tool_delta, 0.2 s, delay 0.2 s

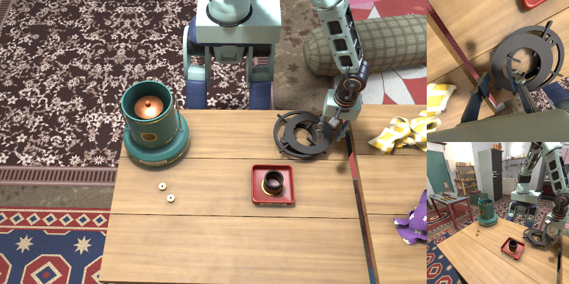R 348 1069 671, 0 100 0, -97 0 24, 47. Base. Camera 1134, -2 86 52, 100 3 0

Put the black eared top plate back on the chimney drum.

R499499518500500500500 B500500500
